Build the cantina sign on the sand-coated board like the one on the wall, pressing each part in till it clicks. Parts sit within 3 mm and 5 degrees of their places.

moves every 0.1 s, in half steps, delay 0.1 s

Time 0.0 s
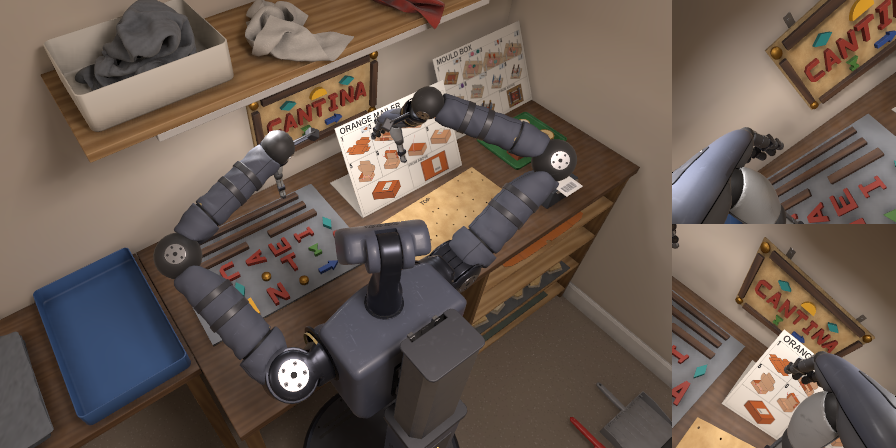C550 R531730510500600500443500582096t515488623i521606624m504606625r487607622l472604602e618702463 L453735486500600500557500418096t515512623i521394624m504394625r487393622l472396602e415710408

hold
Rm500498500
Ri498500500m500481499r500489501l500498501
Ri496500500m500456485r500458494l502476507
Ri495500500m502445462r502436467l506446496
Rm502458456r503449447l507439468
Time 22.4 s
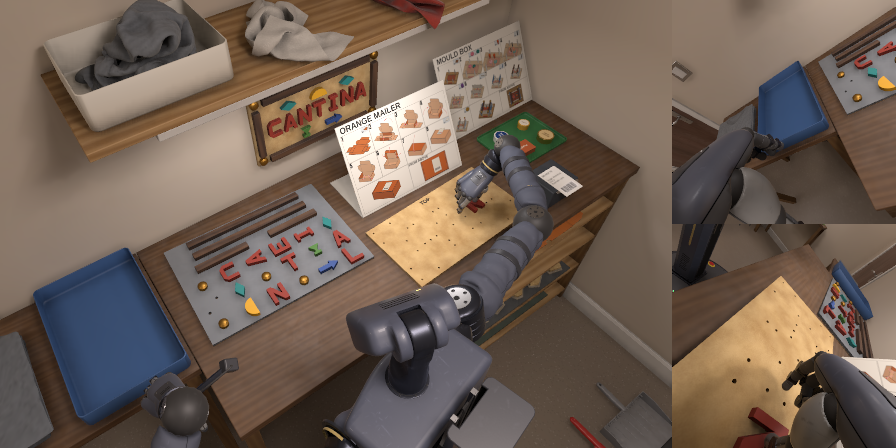C550 R597803521493599515419503441035t512511623i515580625m506543574r490541565l478539559e617749456 L419750346500600500573500432096t515512623i521394624m504394625r487393622l472396602e420741262

R501530508t505506501i500496500l501500501
R501520508t503513501i500489500
R499510506
R498496504i500495500
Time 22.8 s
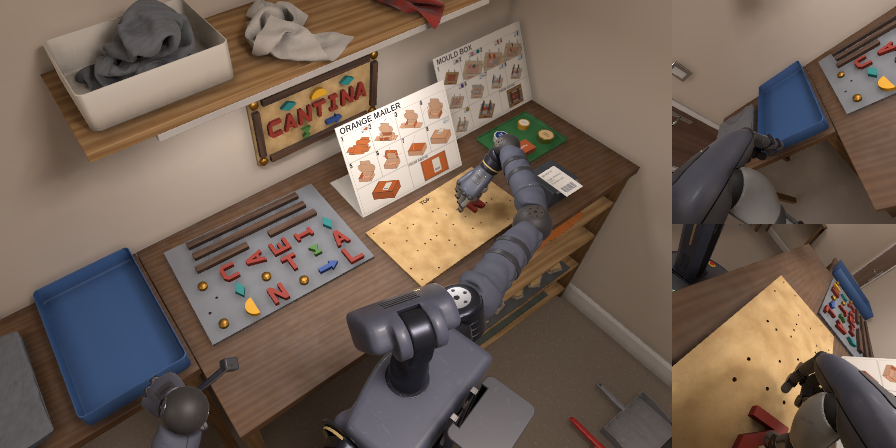C550 R597803522493599515419503441029t513514624i515573625m506543574r490541566l479539560e617749456 L419750347500600500573500432096t515512623i521394624m504394625r487393622l472396602e420741262

R494482501t502502500i500499500
R488464499496502504500t502506499i501492499m500500499r500500499l500500499
R479454492496506502500t501510498i501486497m500500497r500500497l500500497
R450460482494512503500t500503500i500499500m500500501r500500501l500499500
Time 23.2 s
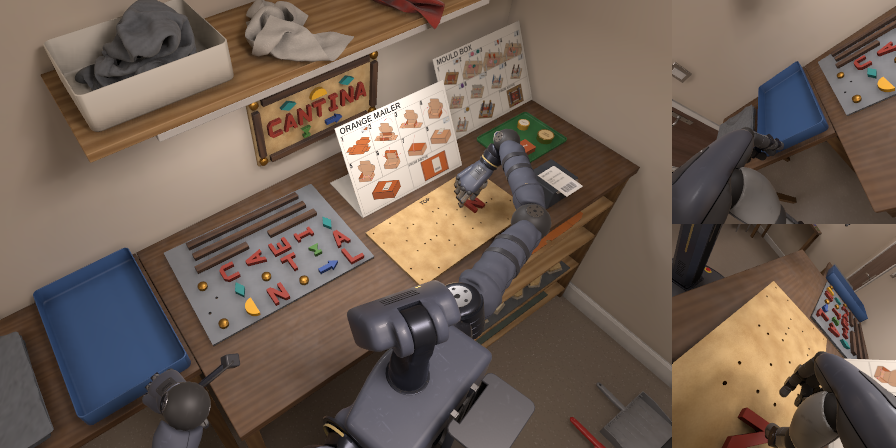C550 R595798522492599512419500442018t515522624i516567625m506543573r490541565l479539559e616749457 L419750348500600500573500432096t515512623i521394624m504394625r487393622l472396602e420741262

R418474477492520503500t500502500i500501500m500500501r500500501l500500501
R400488475490524503500t500498501i499507502m500500502r500500502
R398496473490526503500
R396500474490526503500
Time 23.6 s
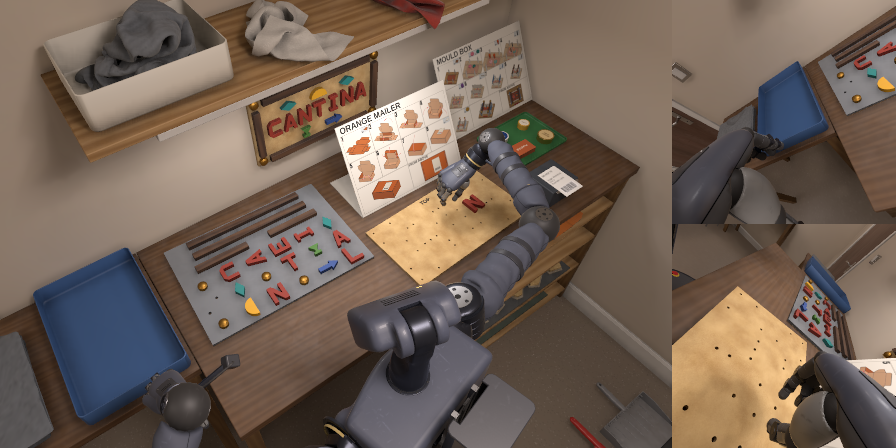C550 R578793517492599507411496454014t515525624i515567625m506543574r490541566l479539560e620748454 L419750347500600500573500432096t515512623i521394624m504394625r487393622l472396602e420741262

R396500476490526503500
R394500478490526503500i500501500
R396500480490526503500
R395500482490528503500
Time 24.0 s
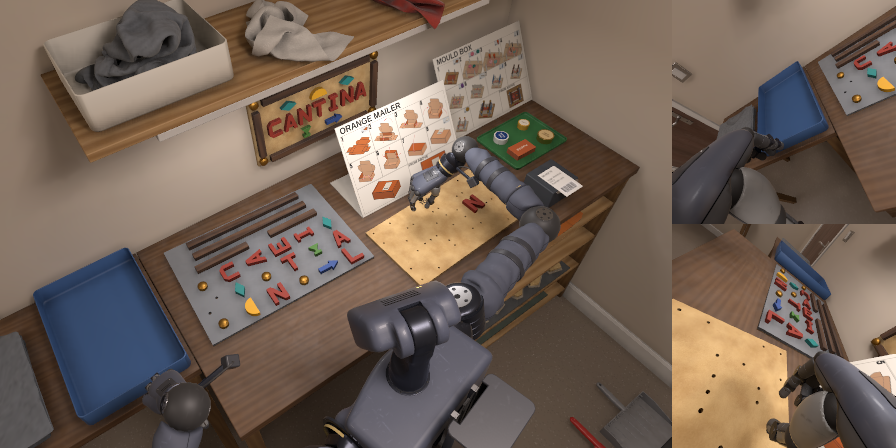C550 R555793512492600500404492473015t515525624i515568626m506543574r490541566l479539560e620748453 L419750348500600500573500432096t515512623i521394624m504394625r487393622l472396602e420741262

R395500484489528505500
R395500486489526505500
R395500486490526503500
R395500488490528503500
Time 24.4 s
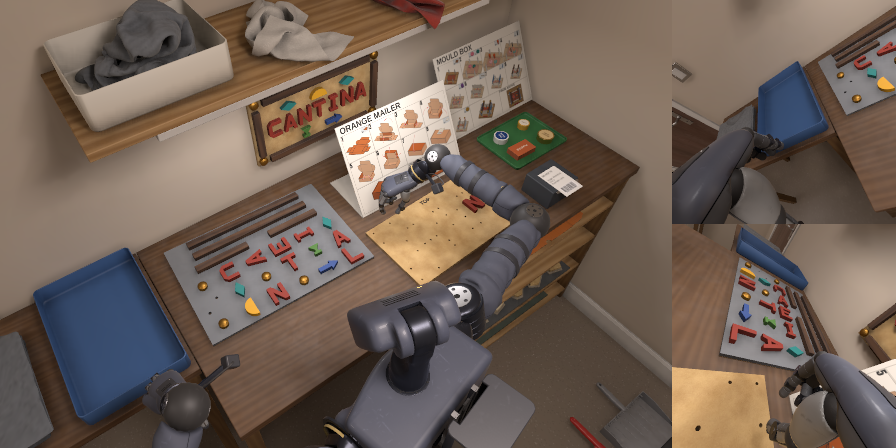C550 R532793508489599494401488493016t515525624i515569626m506543574r490541566l479539560e615749458 L419750347500600500573500432096t515512623i521394624m504394625r487393622l472396602e420741262

R394500492490528503500
R396500495490528503500e452508535
R396500495490528503500e448504535
R394500496490528503500e440502536
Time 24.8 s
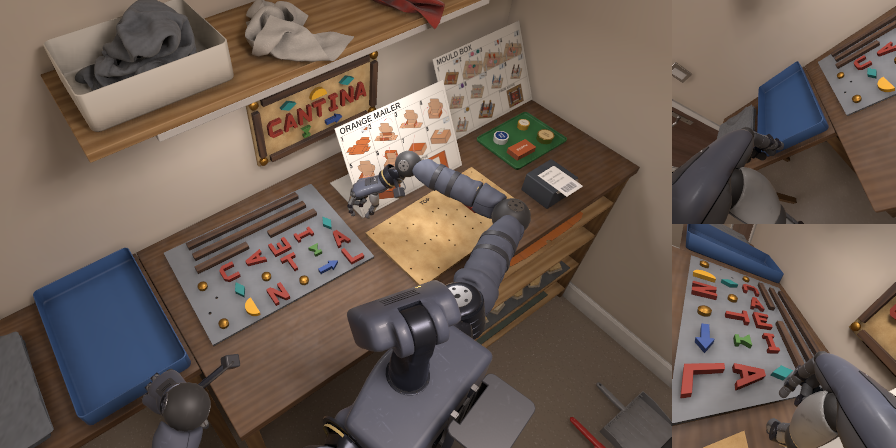C550 R509793507485598489402487515016t515525624i515569626m506543574r490541566l479539560e606752465 L419749348500600500573500432096t515512623i521394624m504394625r487393622l472396602e420741262

R394502498490528503500e434508533
R395500503490530503500e430506531
R397500505490530503500
R395500505490530503500
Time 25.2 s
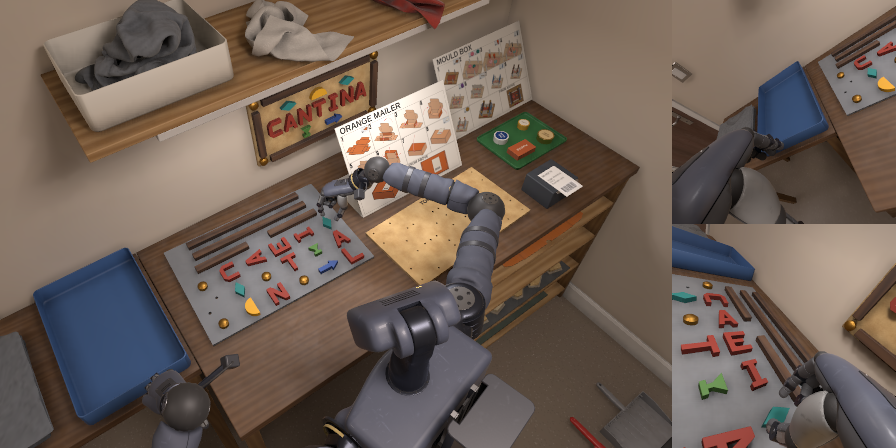C550 R486793507481597484408488536016t515525624i515569626m506543574r490541566l479539560e592753472 L419750348500600500573500432096t515512623i521394624m504394625r487393622l472396602e420741262

R395500507488530503500
R396500511488528503500
R396502513490528503500
R396502515490530501500e403492505
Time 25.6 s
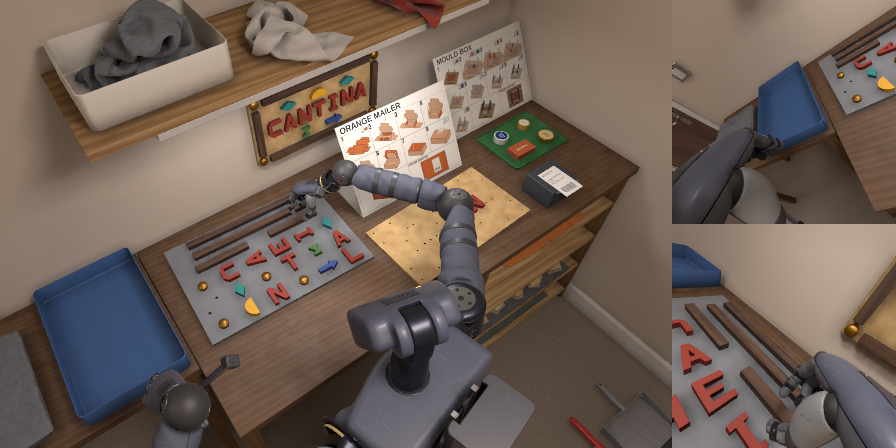C550 R463793508475595480417490555016t515525624i515569626m506543574r490541566l479539560e573754477 L419750347500600500573500432096t515512623i521394624m504394625r487393622l472396602e420741262

R396500515490530501500e398490499
R397498519490530503500e394490492
R397502521490530503500
R399506523490530503500
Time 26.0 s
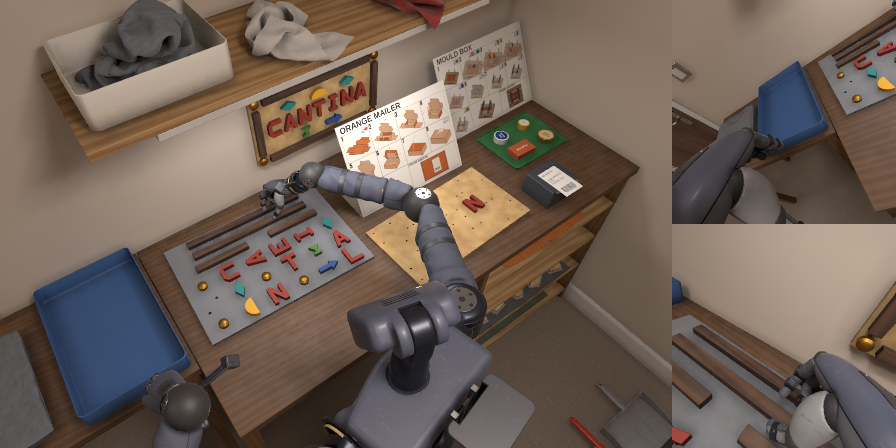C550 R440793512470593478431495573016t515525624i515569626m506543574r490541566l479539560e550752477 L419750347500600500573500432096t515512623i521394624m504394625r487393622l472396602e420741262

R405514524490528503500
R432528519492522501500
R460534512496514500500
R485524506
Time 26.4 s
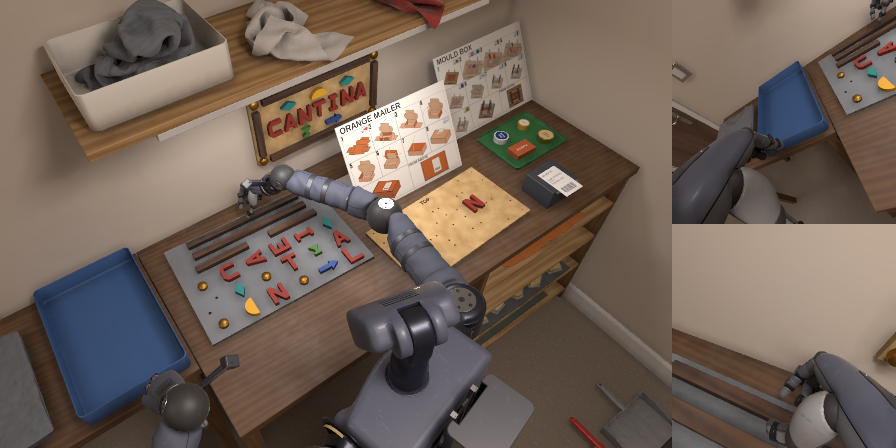C550 R422797516465591477445500584016t515525624i515569626m506543574r490541566l479539560e526754470 L419750347500600500573500432096t515512623i521394624m504394625r487393622l472396602e420741262

hold
hold
hold
R502510500
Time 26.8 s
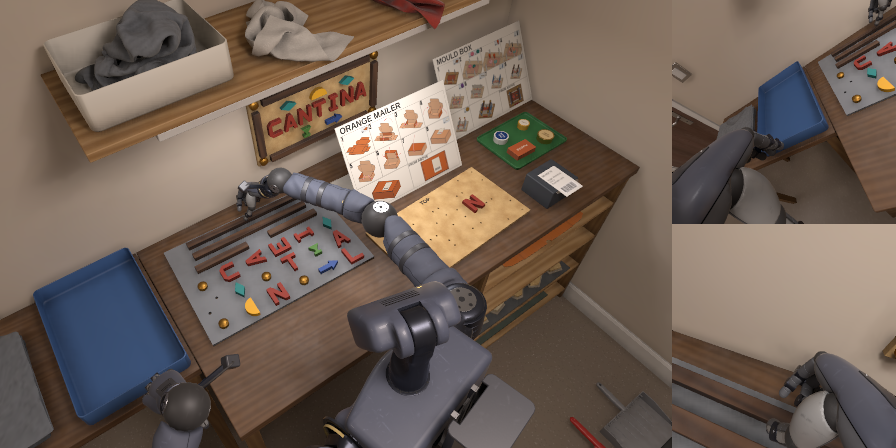C550 R422799516464591478446500584016t515525624i515569626m506543574r490541566l479539560e523755468 L419750347500600500573500432096t515512623i521394624m504394625r487393622l472396602e420741262

R504520500498502500500
R504526502
R500524502
R498520500
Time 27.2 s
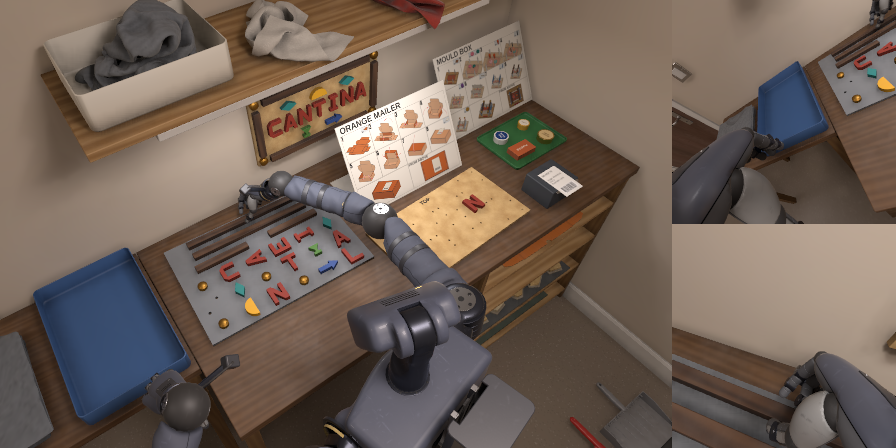C550 R422803517464591477447500585016t515525624i515569626m506543574r490541566l479539560e523757468 L419750348500600500573500432096t515512623i521394624m504394625r487393622l472396602e420741262

R500514498
R502508500
R502502500
hold
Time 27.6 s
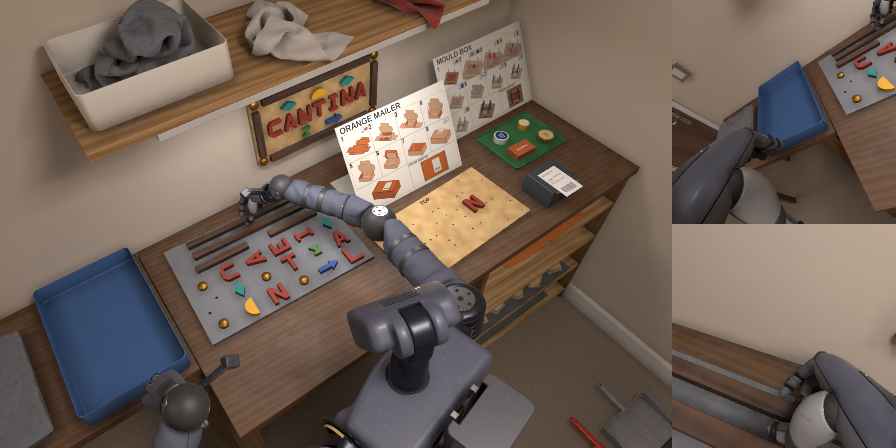C550 R422806516464591477447501585016t515525624i515569626m506543574r490541566l479539560e523758468 L419750347500600500573500432096t515512623i521394624m504394625r487393622l472396602e420741262

hold
Rt500505500i500495500
Ri500494500
Rt500505500i500494500
Rt500505500i501494500
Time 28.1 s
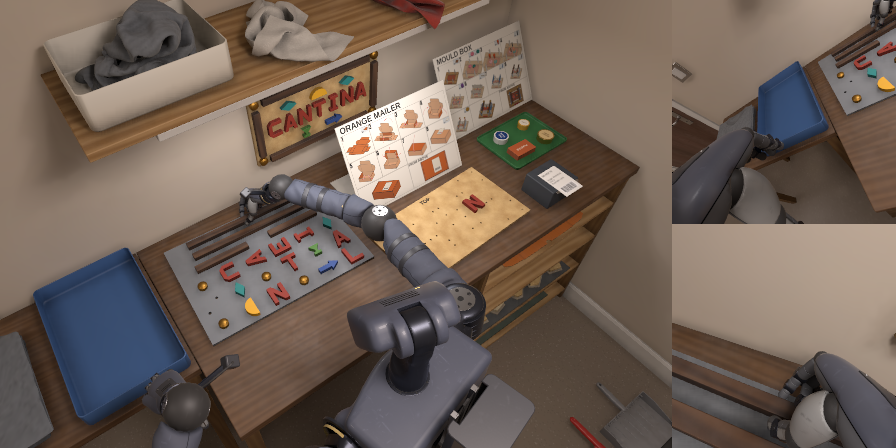C550 R422806516464591477447501585010t515529625i515565626m506543574r490541566l479539560e523758468 L419750347500600500573500432096t515512623i521394624m504394625r487393622l472396602e420741262

R500500500t500503499i501495499
Rt501511497i502487496m500500498r500500498l500500498
Rt502519493i503480492m500500497r500500497l501500497
Rt502522492i503479491m500500497
R500498500t502523492i503479492m500500497r500500497l501501497
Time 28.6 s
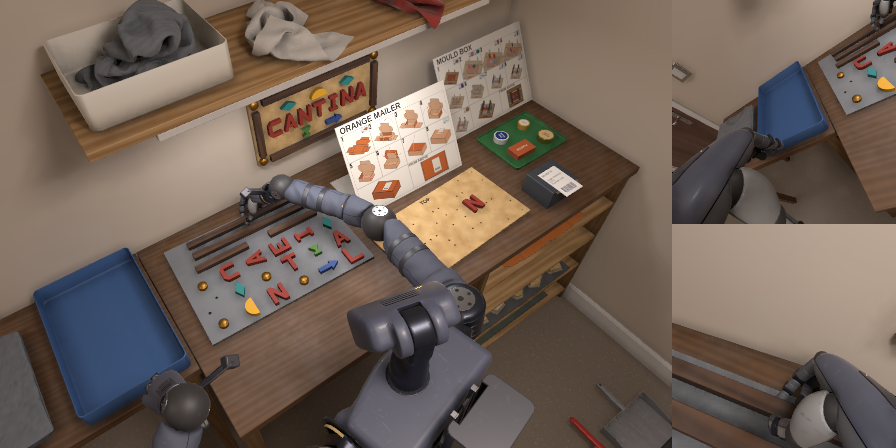C550 R422806516464591477447501585007t515530624i516562625m506544572r490540564l479539557e523758468 L419750348500600500573500432096t515512623i521394624m504394625r487393622l472396602e420741262

R500490500m500500497r500500497
R500480498m500500497l500500498
R506464497m500500497r500500497l500500498
R515452492502502500500e530472517
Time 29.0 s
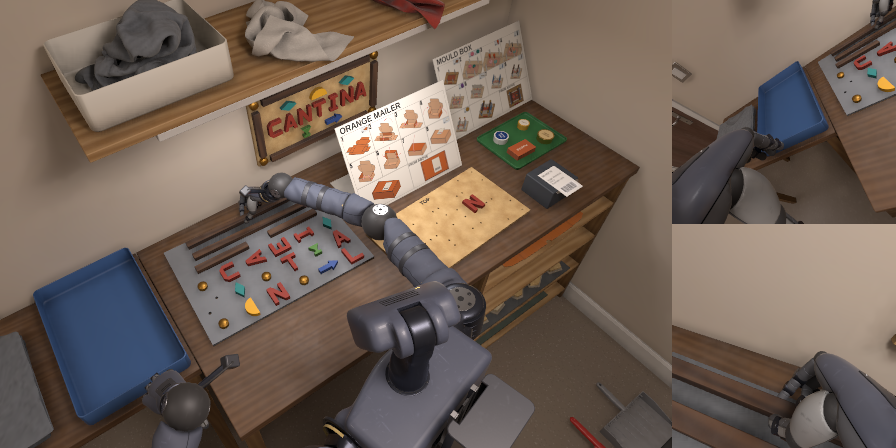C550 R422803516464591477447501585007t515531624i515562625m507544568r490540561l479540555e523758468 L419750348500600500573500432096t515512623i521394624m504394625r487393622l472396602e420741262

R537452476502508500500m500500497r500501497l500501498e567462532
R561462460500512500500e594464539
R582478453498514500500m500500497r500501498l500501498e609476534
R592490450500516500500e610484526
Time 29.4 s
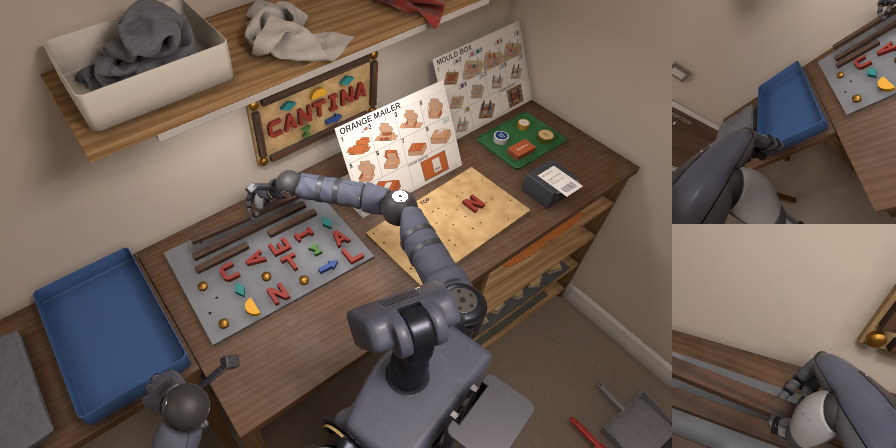C550 R431794510463591481453499588007t515531624i515562625m507544565r490541558l479541552e536751474 L419750347500600500573500432096t515512623i521394624m504394625r487393622l472396602e420741262

R602498455500514500500e609490518
R605500461500512500500m500501499r499501499l500501499e608494510
R606500471498510500500e606496502
R607500478498506498500
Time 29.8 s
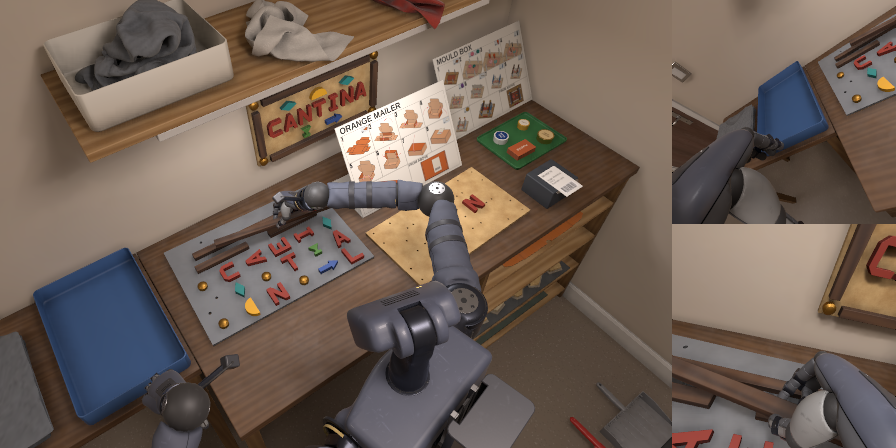C550 R453793501460591485462498593007t515531624i515562625m507544563r490542556l478542551e560748478 L419750347500600500573500432096t515512623i521394624m504394625r487393622l472396602e420741262

R608500484
R608498488
R610500490
R612500492498498500500
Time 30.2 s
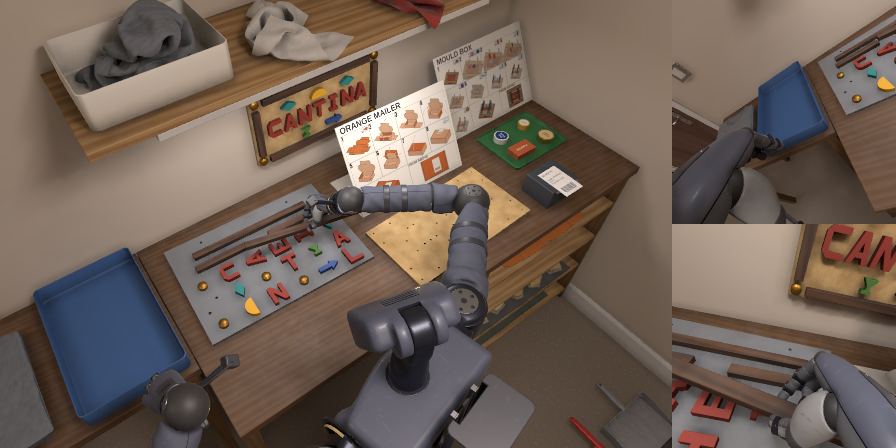C550 R476793498460591486464499593007t515531624i515562625m507545563r490542556l478542551e582749475 L419750348500600500573500432096t515512623i521394624m504394625r487393622l472396602e420741262

R609500494498496500500
R609500496500494500500
R609500496500492500500
R609500494498492498500
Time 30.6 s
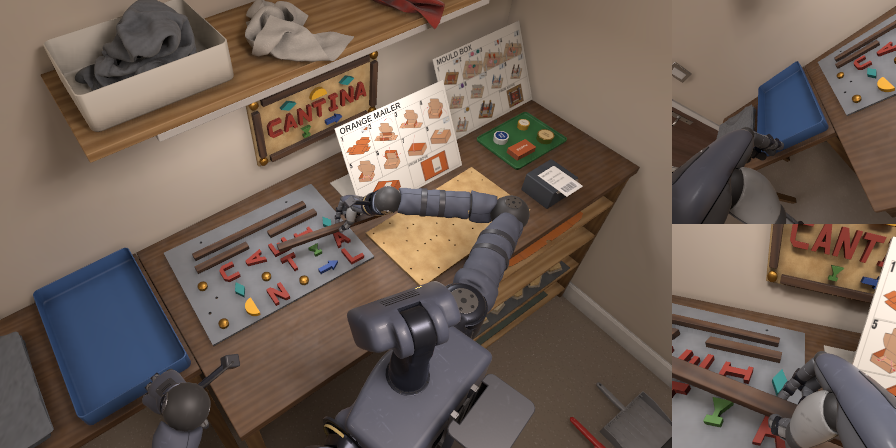C550 R500793496461591485462499592007t515531624i515562625m507545563r490542556l478542551e605750465 L419750348500600500573500432096t515512623i521394624m504394625r487393622l472396602e420741262

R607500494498492498500
R607500496498492500500
R607500496498492500500e569506417
R609500496500492500500e562512416
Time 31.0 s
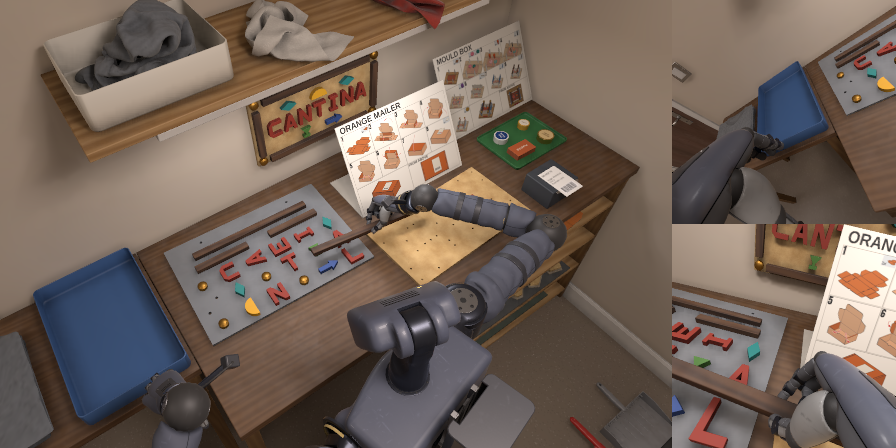C550 R523793495462591481456500590007t515531624i515562625m507545563r490542556l478542551e624751449 L419750348500600500573500432096t515512623i521394624m504394625r487393622l472396602e420741262

R607498496500492500500e553514417
R607498496498492500500
R607500496498492500500
R609500496500492498500
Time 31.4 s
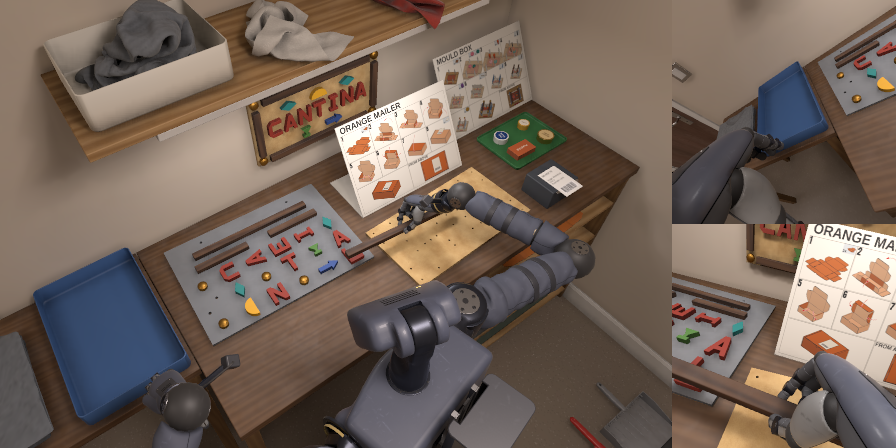C550 R547793494463590479452500587007t515531624i515562625m507545563r490542556l478542551e636753431 L419750347500600500573500432096t515512623i521394624m504394625r487393622l472396602e420741262

R609500494500492498500e523518434
R607500494500490500500e516524443
R607500494498490500500e511522453
R607500494498492498500e509518457
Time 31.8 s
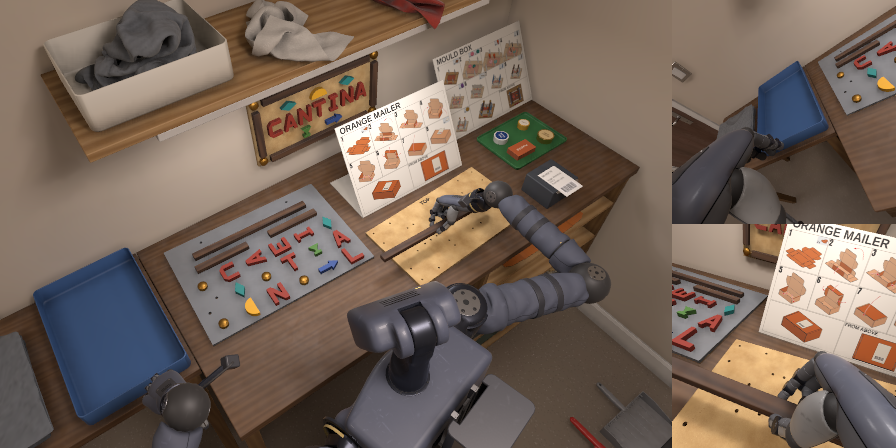C550 R570793492464590477446500584007t515531624i515562625m507545563r490542556l478542551e641757417 L419750347500600500573500432096t515512623i521394624m504394625r487393622l472396602e420741262

R607504494500492498500
R605510493500492500500
R585520495498494500500
R555532498
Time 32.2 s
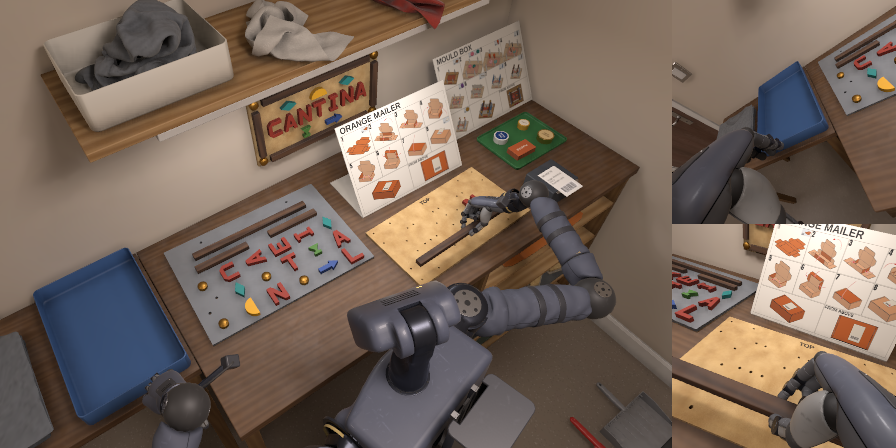C550 R593795491465590474442501581007t515531624i515562625m507545563r490542556l478542551e642761409 L419750347500600500573500432096t515512623i521394624m504394625r487393622l472396602e420741262

R526526499500498498500
R508512499
hold
hold
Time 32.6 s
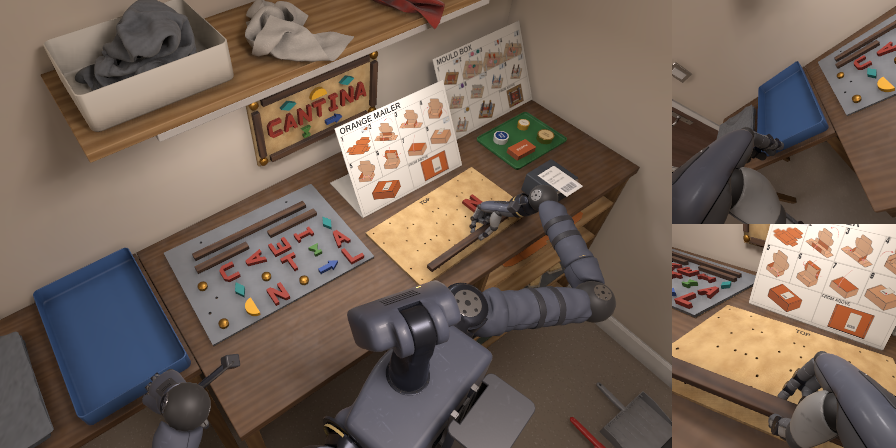C550 R598799490466590474441501581007t515531624i515562625m507545563r490542556l478542551e642762407 L419750348500600500573500432096t515512623i521394624m504394625r487393622l472396602e420741262

R500506498
R502514496500502500500
R502518496
R500516500
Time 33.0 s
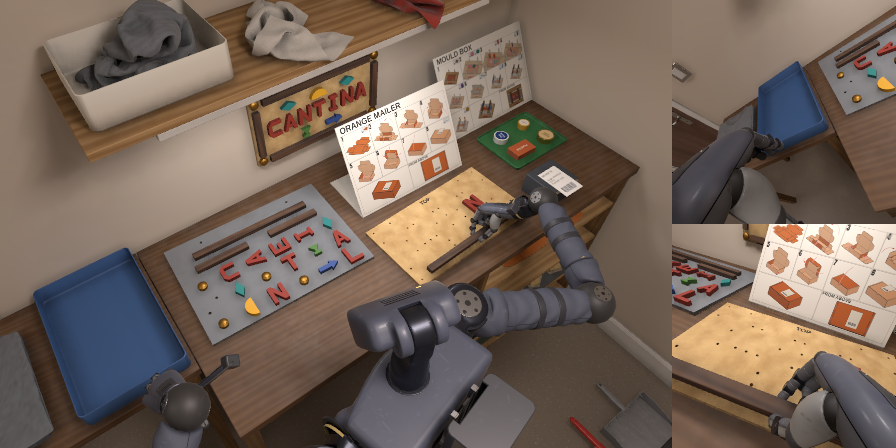C550 R598801490466590474441501581007t515531624i515562625m507545563r490542556l478542551e642763406 L419750348500600500573500432096t515512623i521394624m504394625r487393622l472396602e420741262

R498512502
R498510502
R500508502
R500506500
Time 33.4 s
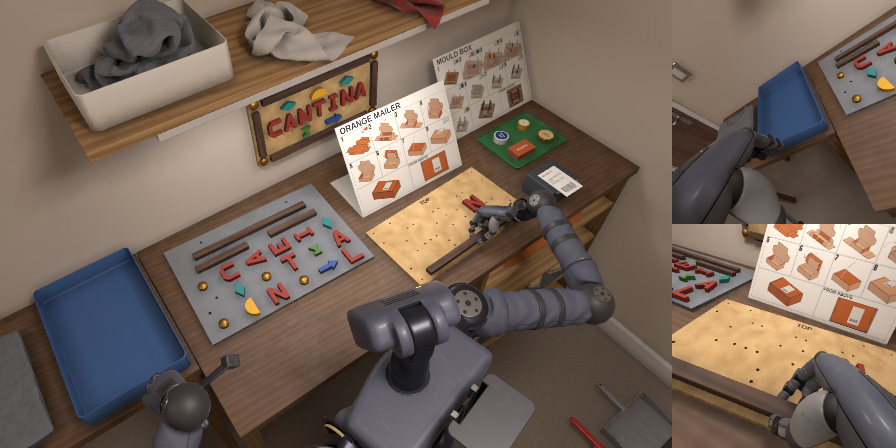C550 R598804490466590474442501581007t515531624i515562625m507545563r490542556l478542551e642763406 L419750348500600500573500432096t515512623i521394624m504394625r487393622l472396602e420741262

R500508500
R500510500
R498506500
hold
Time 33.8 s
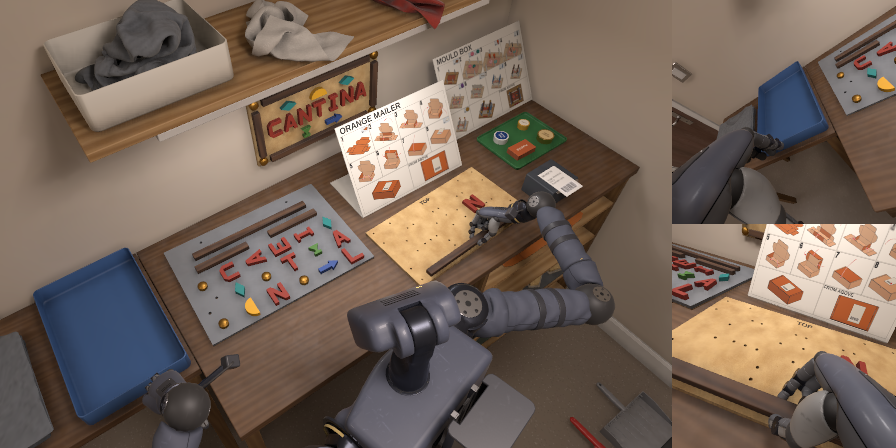C550 R598805490466590474441501581007t515531624i515562625m507545563r490542556l478542551e642764406 L419750348500600500573500432096t515512623i521394624m504394625r487393622l472396602e420741262

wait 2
Rt502511497i502489497
Rt500501500i500500501
R498498500t500499500i500501500
R498496500500500496500t500497500i500502500
R496486500504498486500t501497500i500503499
R496474500505498476500t501496499i500505499m500500502r500499502l500499501
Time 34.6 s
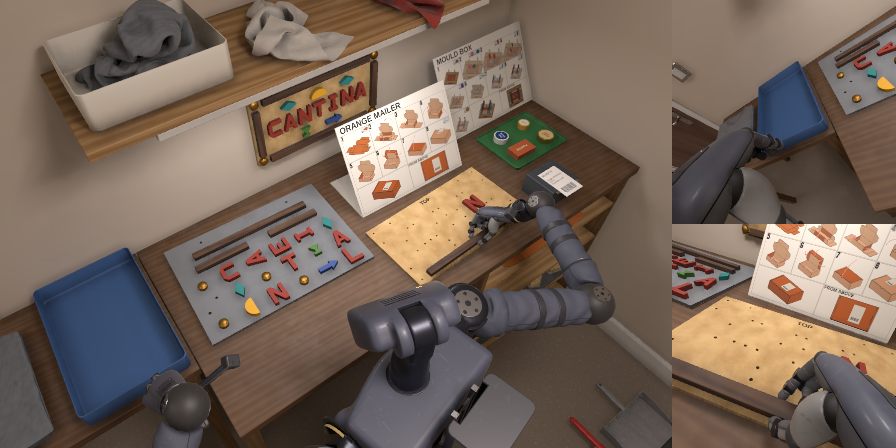C550 R598805490468591474441502581012t514528624i515564626m507545563r490542556l478542551e642763406 L419750348500600500573500432096t515512623i521394624m504394625r487393622l472396602e420741262

R496470496507498471500t500497500m500499505r501497503l501497503
R499476490507496469500t500499500i500502500m500500506r500499506l500499504
R504486486507496469500m500500506r500499504l500499503e503476492
R506494487507498469500m500500506r500500503l501499505e503478488
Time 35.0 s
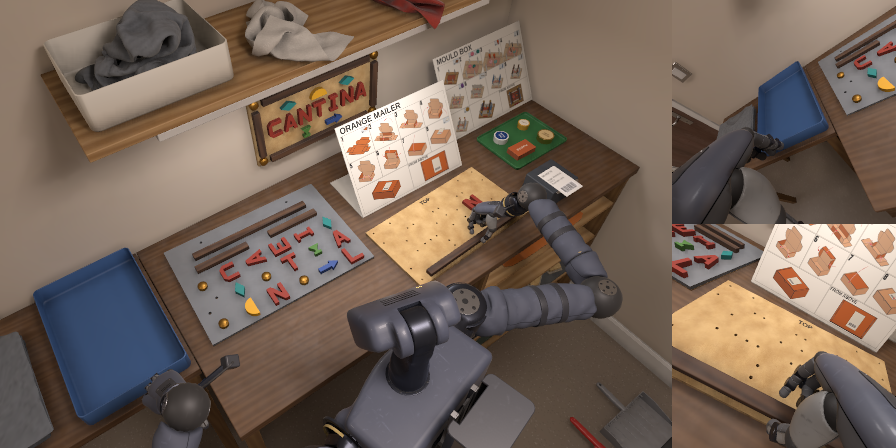C550 R599800489490597479441511580016t515525624i515569625m507544568r490540561l478540554e643756406 L419750347500600500573500432096t515512623i521394624m504394625r487393622l472396602e420741262

R506498485507498471500m500499504r500500502
R504502484505496472500m499499503r500500502l501500504
R503506488504498482500r500500502l500500502
R503512494r500500502
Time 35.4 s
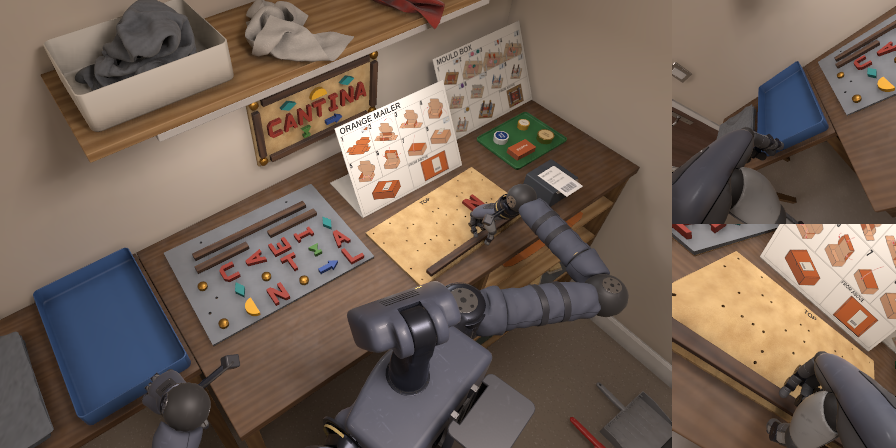C550 R600800486511598483442520579015t515525624i515568625m506543573r490540564l479539559e644751404 L419750347500600500573500432096t515512623i521394624m504394625r487393622l472396602e420741262

R502518498r500500502
R500520500
R502526498
R502530498
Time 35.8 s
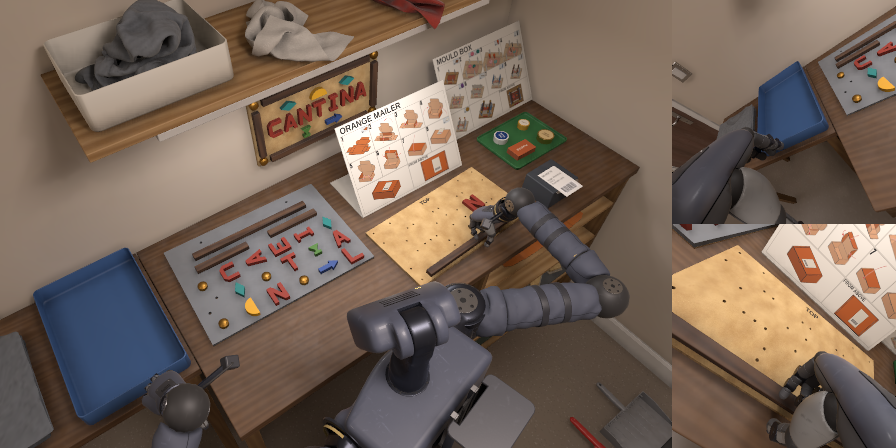C550 R600801486511598485443518580014t515525624i515566624m506543574r490540566l479539559e644750403 L419750347500600500573500432096t515512623i521394624m504394625r487393622l472396602e420741262

R504530496i499504502
Ri499506502
R505528492i499508503
Ri499510503
R505526492t500497500i499514503
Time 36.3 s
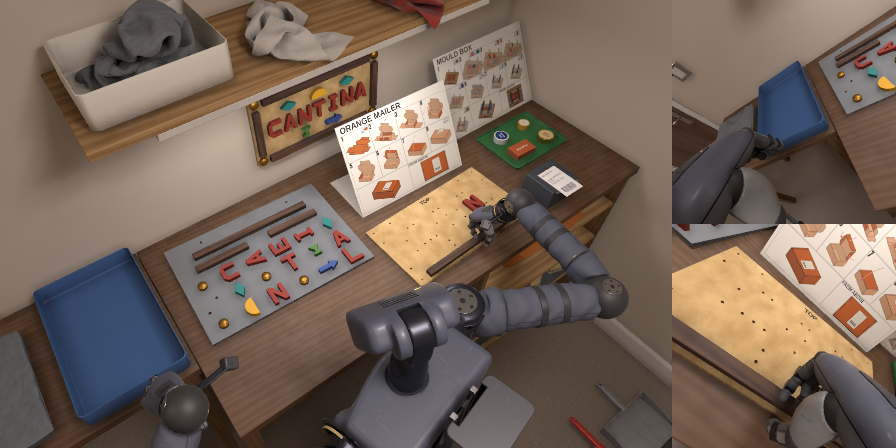C550 R600802487510599487443517580012t515525624i515563623m506543574r490540566l479539559e644751403 L419750347500600500573500432096t515512623i521394624m504394625r487393622l472396602e420741262

R505518492i499516503
R505506494t500497500i499517503
R504492496i499517503
R498480500i499516502
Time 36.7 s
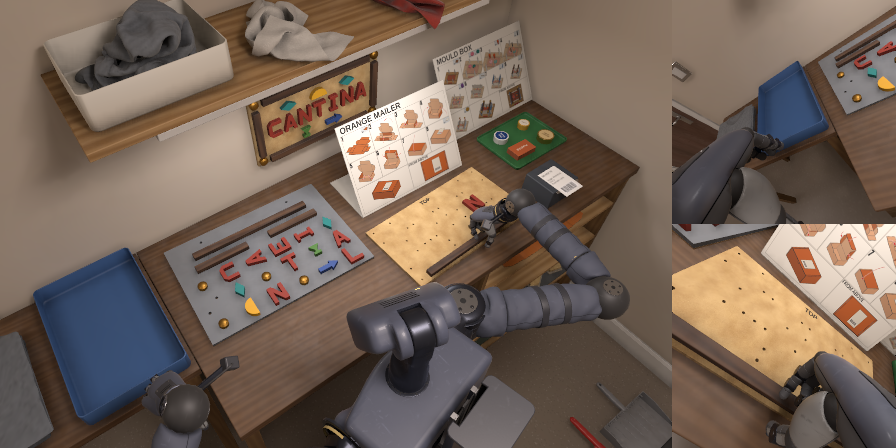C550 R601801486511598486443518580018t515523624i515567625m506543574r490540566l479539559e644750403 L419750347500600500573500432096t515512623i521394624m504394625r487393622l472396602e420741262

R484470502
R464464502i500495499e495494528
R433472505i500490499e493492542
R407484508498500500500e489492561
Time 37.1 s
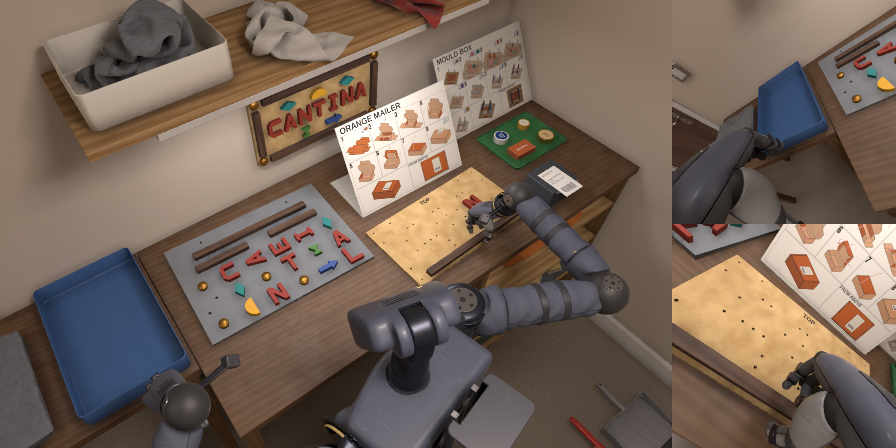C550 R597796486511598484443520580025t515522624i514581627m506543574r490540566l479539559e644749405 L419750347500600500573500432096t515512623i521394624m504394625r487393622l472396602e420741262

R392494508i500495499
R391498506
R391500502500500502500
R389500500i500499500
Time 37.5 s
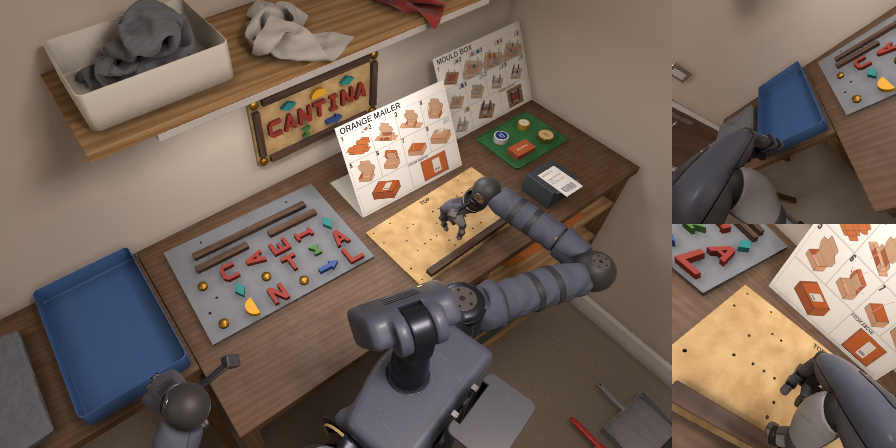C550 R575793487512598483443521579021t515522624i515573626m506543574r490540566l479539559e640746420 L419750348500600500573500432096t515512623i521394624m504394625r487393622l472396602e420741262

R390500498e460508586
R392502496
R392500494500500502500
R392500490
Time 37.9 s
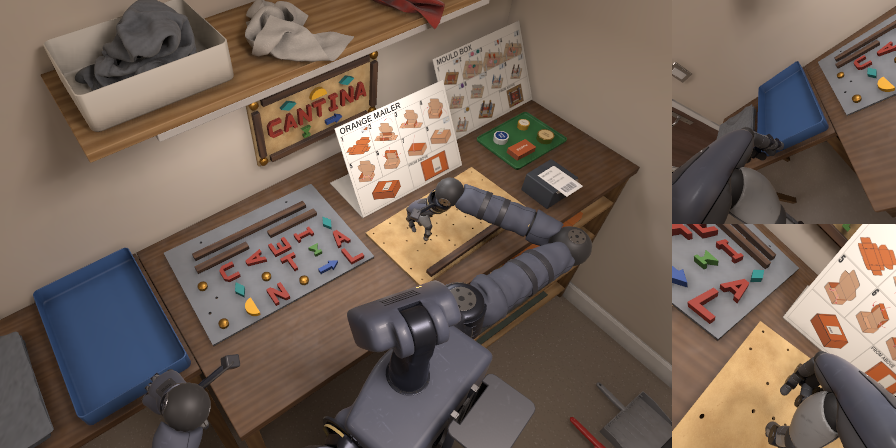C550 R552793487511598483443520579021t515522624i515572626m506543574r490540566l479539559e632747439 L419750347500600500573500432096t515512623i521394624m504394625r487393622l472396602e420741262

R391500488
R391500486500500502500
R393500484
R393500482
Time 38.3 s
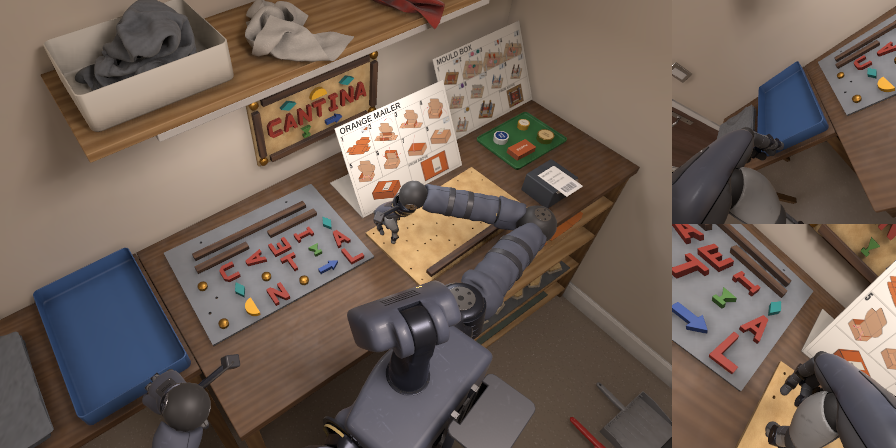C550 R528793485510598483443520579021t515522624i515572626m506543574r490540566l479539559e616749457 L419750347500600500573500432096t515512623i521394624m504394625r487393622l472396602e420741262

R394500480
R394500478502500502500
R394500474
R394500472502502502500e393502537
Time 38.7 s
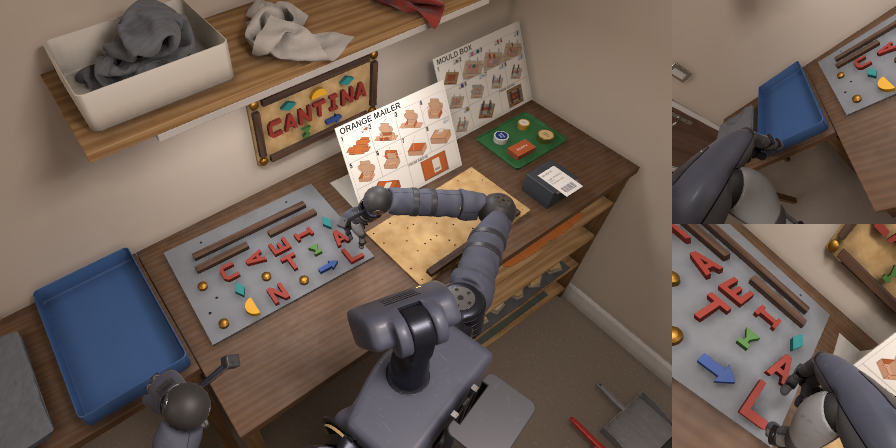C550 R505793481510598483442520579021t515522624i515572626m506543574r490540566l479539559e595752470 L419750348500600500573500432096t515512623i521394624m504394625r487393622l472396602e420741262

R395500470504502502500e394500529
R395500468e389500520
R397500467504502502500
R397498467506502503500
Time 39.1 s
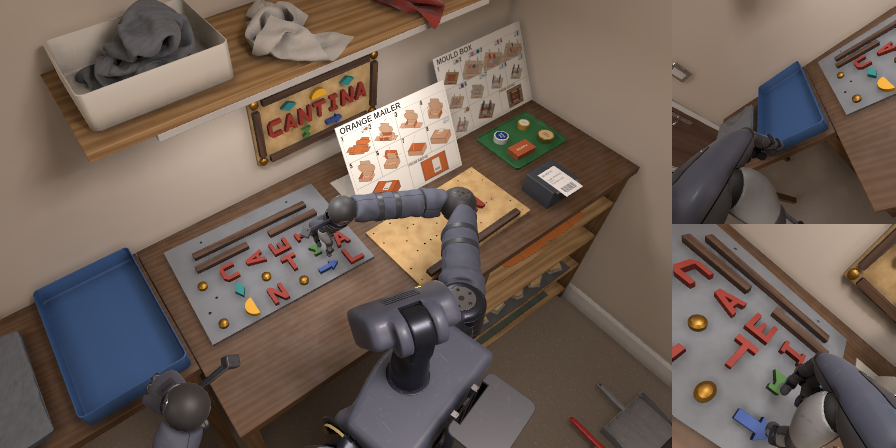C550 R482794474508598484443518580021t515522624i515572626m506543574r490540566l479539559e571753477 L419750347500600500573500432096t515512623i521394624m504394625r487393622l472396602e420741262

R397500465508502505500
R397500463510502505500
R399504463513504507500e396498480
R405510467517506510500e404500475
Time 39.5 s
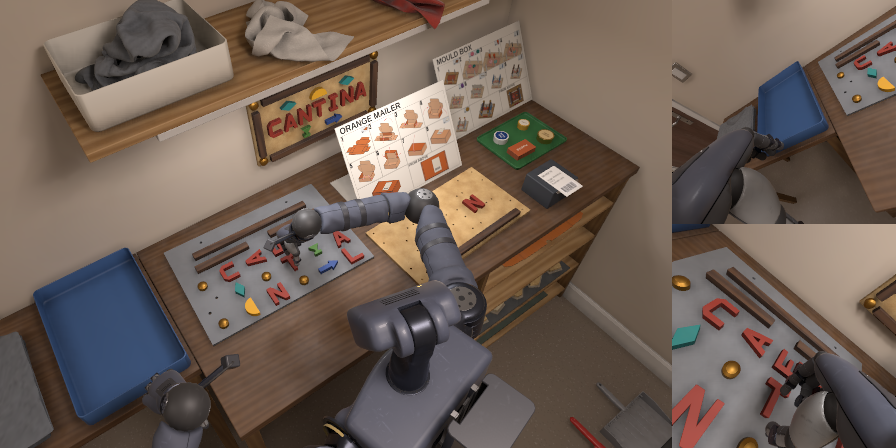C550 R459794467506599489444512582021t515522624i515572626m506543574r490540566l479539559e547753476 L419750348500600500573500432096t515512623i521394624m504394625r487393622l472396602e420741262

R430524476515506508500e430506478
R459534485510504505500
R483524494
R496508500502500502500
